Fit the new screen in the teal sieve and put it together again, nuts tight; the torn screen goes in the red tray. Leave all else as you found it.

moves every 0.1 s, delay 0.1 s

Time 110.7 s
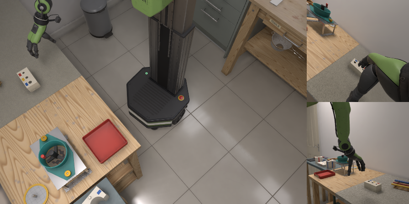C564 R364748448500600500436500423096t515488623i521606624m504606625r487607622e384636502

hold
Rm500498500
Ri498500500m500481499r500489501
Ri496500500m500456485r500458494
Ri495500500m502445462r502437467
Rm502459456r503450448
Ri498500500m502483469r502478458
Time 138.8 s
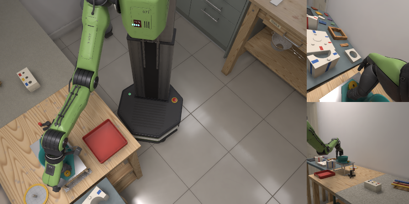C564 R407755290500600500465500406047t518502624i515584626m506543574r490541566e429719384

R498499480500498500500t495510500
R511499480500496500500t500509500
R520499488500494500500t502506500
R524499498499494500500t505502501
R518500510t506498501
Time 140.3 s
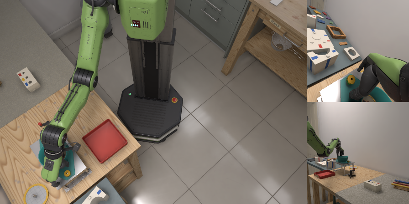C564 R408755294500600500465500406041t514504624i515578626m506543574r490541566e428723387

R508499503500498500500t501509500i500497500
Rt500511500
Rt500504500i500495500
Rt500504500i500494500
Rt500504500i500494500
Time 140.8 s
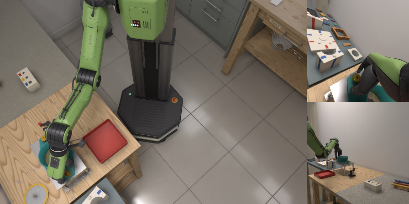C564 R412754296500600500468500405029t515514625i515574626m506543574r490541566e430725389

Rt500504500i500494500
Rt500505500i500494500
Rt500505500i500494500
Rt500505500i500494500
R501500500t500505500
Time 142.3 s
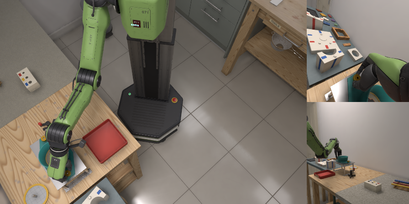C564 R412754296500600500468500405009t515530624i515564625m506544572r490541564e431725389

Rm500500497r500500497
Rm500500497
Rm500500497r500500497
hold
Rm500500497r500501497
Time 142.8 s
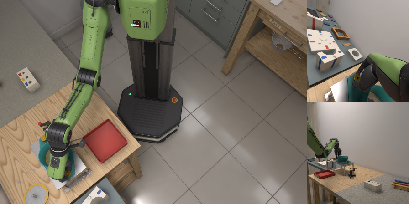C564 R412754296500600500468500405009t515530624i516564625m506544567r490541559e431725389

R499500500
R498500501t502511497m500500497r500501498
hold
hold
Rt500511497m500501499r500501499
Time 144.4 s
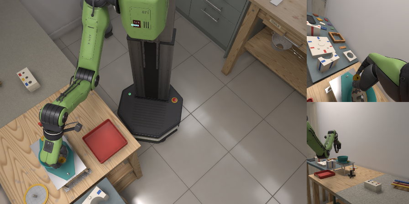C564 R412735308500600499463499407009t515530624i516564625m506545563r490543556e428727391

R502507553501506500500
R503516549501506500500
R502525546501506500500
R502533542501505500500
R502536540501504500500
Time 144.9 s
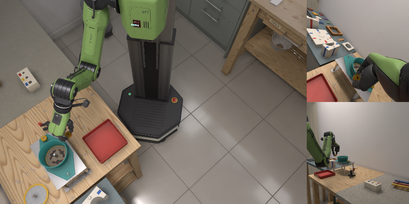C564 R413740334500600499453499412009t515530624i516564625m506545563r490543556e425740412

R502538538500503500500
R502538537500503500500
R502538537
R502540535501500500500
R501544526501498500500
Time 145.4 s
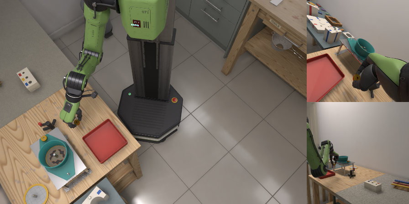C564 R414760354500600499449500414009t515530624i516564625m506545563r490543556e424748440

R501548517500497500500
R501545508500496500500
R501538502500496500500
R501526499500497500500
R500517500
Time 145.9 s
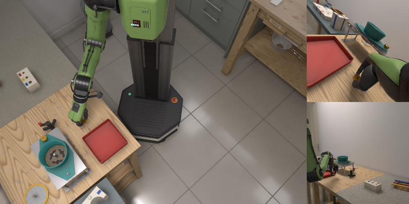C564 R414782362500600500453500412009t515530624i516564625m506545563r490543556e427748457

R500507500
R500502500t502508498i501491498
Rt500503499i500497499
Rt500499500i500501500
Rt499498500i500502500
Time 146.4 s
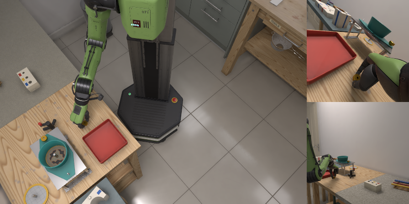C564 R414787362500600500455500411010t515530624i515564626m506545563r490543556e428748457

Rt500497500i500503500
Rt500496500i500504500
Rt500493500i500507500m500499505r500498504
Rm500498507r500497506
Rm500498508r500497507
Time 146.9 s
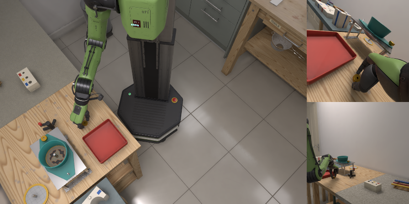C564 R414787362500600500454500411018t515524624i515570626m506544564r490542556e428748457

Rm500500506r500499506
Rm500501504
Rr500501503
hold
Rm500500501
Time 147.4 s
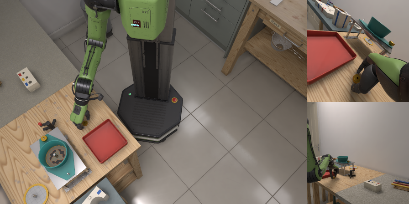C564 R414786362500600500455500411023t515521624i515574626m506544573r490540566e428748457

hold
R500497500t500496500i500503500
R500485500500501500500t500489500i500511500
R500469500500503500500
R500456500500505500500
R498450498500506500500
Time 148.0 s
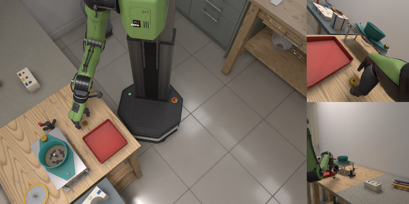C564 R414778362500600500452500412037t515511625i515584626m506544574r490540566e426748456

R492449492500509500500
R484452485500512500500
R475459478501514500500
R469464473501514500500
R467467471501514500500
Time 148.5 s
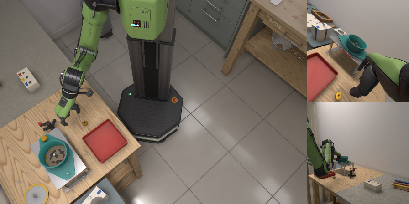C564 R406754355500600500436500423039t515510624i515584626m506544574r490540566e418746440

R466468471500513500500
R464471470500511500500
R463478470500510501500
R464495470500507501500
R468513473
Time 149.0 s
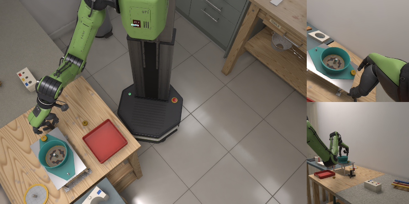C564 R388740339501600500421501438039t515510624i515585626m506544574r490540566e409735417

R479530483
R491537494499498501500
R498532500
R500521502499498501500
R501511501
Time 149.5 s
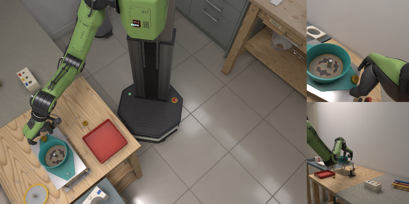C564 R381754333500600500421500438039t515510624i515585626m506544574r490540566e408734416

hold
R500501500500500500500
R500500500
hold
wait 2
R496500482500497500500
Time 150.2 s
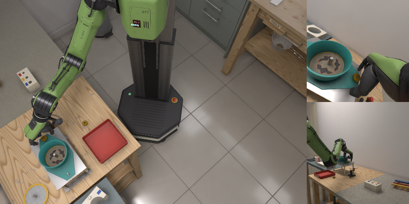C564 R381756333500600500422500437039t515510624i515585626m506544574r490540566e409735417

R492500467500494500500
R490499476500497500500
R490500498500503500500
R491499511500505500500
R493499513500504500500
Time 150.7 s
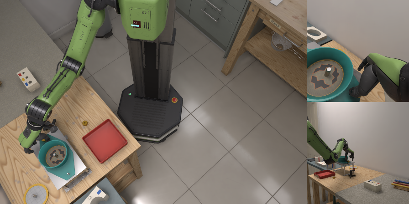C564 R377756326500600500423500436040t519509625i515585626m506544574r490540566e409732410

R493500511500504500500t494500500
R492500510500504500500t490502500
R489500510500505500500t489505500
R486500509500506500500t490509499
R484501501500505500500t494510499
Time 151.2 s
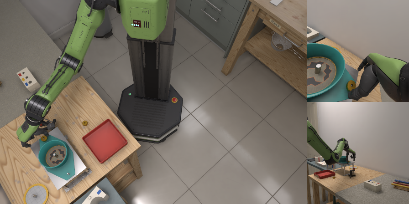C564 R373756331500600500418500443045t513504624i515585626m506544574r490540566e406732414

R485501493t500505500
R493499484500497500500t504499501
R503499478500493500500
R514499479500490500500t503498500
R521500486500490500500t504497500
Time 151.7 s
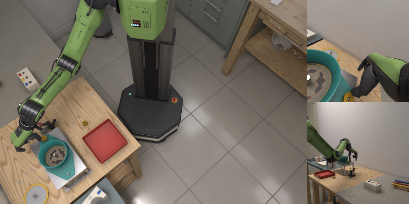C564 R369756325500600500419501441037t512512624i515585626m506544574r490540566e405729409

R522500500
R518501513t504493500
R507501520500503500500t501492500
R496500521500506500500t498493500
R488500517500507500500t496496500
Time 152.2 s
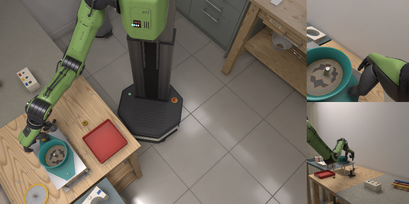C564 R376755327500600500422500437042t521507624i515585626m506544574r490540566e408732411

R484501511500507500500t494500500
R483501502500506500500t493504500
R483500495t494508500
R489499485500499500500t497511500
R498499479500494500500t501512500
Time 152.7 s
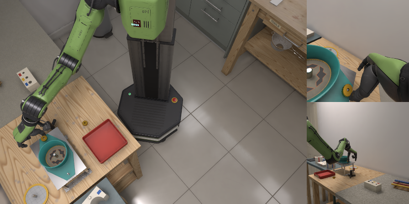C564 R369756330500600500417500445047t511502624i515585626m506544574r490540566e405731413

R511500479500491500500t504508500
R521500485500491500500t507504501
R522499499499494500500t507500501
R517500513t506496501
R505500520500503500500t502495500
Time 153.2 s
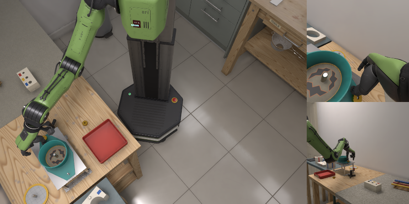C564 R376755323500600500424500435032t516517624i515585626m506544574r490540566e408730408

R495501521501507500500t498492500
R488501517500508500500t494492500
R485501512500507500500t491495500
R482500503500506500500t490501500
R482500494t493506500
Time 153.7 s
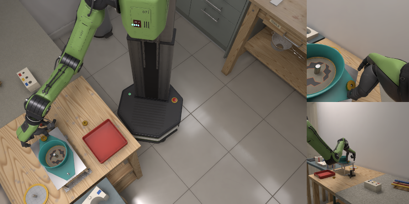C564 R373755331500600500417500444047t517502624i515585626m506544574r490540566e406732414

R489500484500498500500t497508500
R500500478500494500500t500507500
R512499480500491500500t503505500
R520499486500491500500t506502501
R522499499500494500500t508498501
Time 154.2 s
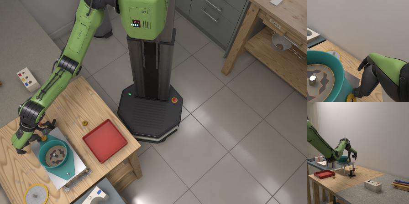C564 R371755323500600500422500438034t508515623i515585626m506544574r490540566e406729408

R518500512t507494501
R507501520500503500500t505492501
R495501522500507500500t500490500
R488501518500508500500t496491500
R484502513501508500500t492495499
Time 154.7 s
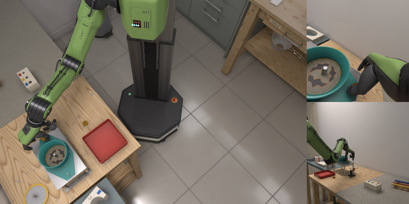C564 R376755329500600499420500440042t524507625i515585626m506544574r490540566e408732412

R482501504500506500500t489502500
R482500495500503500500t491507500
R489500485500498500500t495509500
R499499478500494500500t500510500
R512499479500491500500t502507500
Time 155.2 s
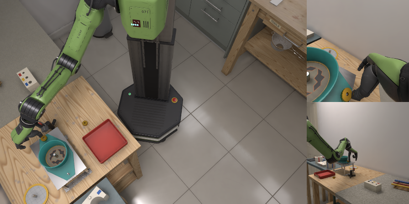C564 R369756327500600500418500443043t508506624i515585626m506544574r490540566e405730411

R520499485499491500500t507505501
R522500499499494500500t508500501
R518501513500499500500t508496501
R506501521500503500500t504495500
R495501521500506500500t500492500
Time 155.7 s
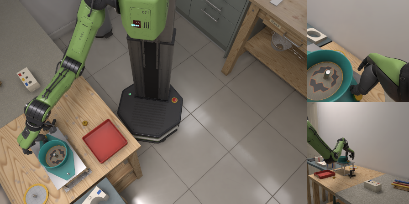C564 R377755325500600500424500436033t519516624i515585626m506544574r490540566e409731409

R488500517501508500500t496492500
R485501513501508500500t490495500
R488501508t489501500
Rt489507500
R497500500t494508500
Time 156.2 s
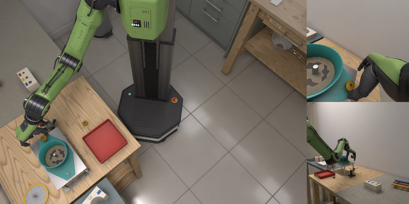C564 R372755332500600500417500444046t515503624i515585626m506544574r490540566e405732414

R500500499t498506500
Rt502503501
Rt504501501
R496499499500501500500
R489499495500502500500t505501500
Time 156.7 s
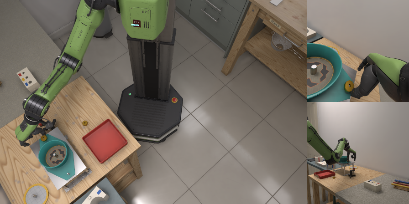C564 R372755332500600500417500444040t512509625i515585626m506544574r490540566e405732414

R489499488500500500500
R495499480500496500500
R505500478500493500500t506504500
R516499480499491500500t508503500
R523500491499492500500t508499500
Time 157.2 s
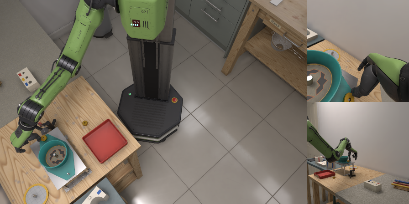C564 R370755324500600500421500439036t513513624i515585626m506544574r490540566e406729408

R521500507500496500500t505496500
R511500517500501500500t499497500
R499499519500505500500t496498500
R491500517500507500500
R486501514501508500500t491500500
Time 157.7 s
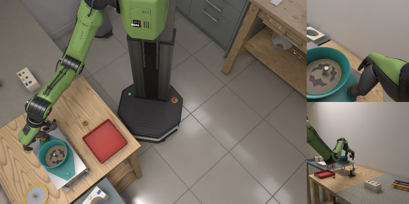C564 R376755328500600500421500438041t522508624i515585626m506544574r490540566e408732412

R482501508501507500500t490504500
R480501499500505500500t491508500
R485500488500501500500t496509500
R495500480500496500500t499506500
R507499479500492500500t503501501
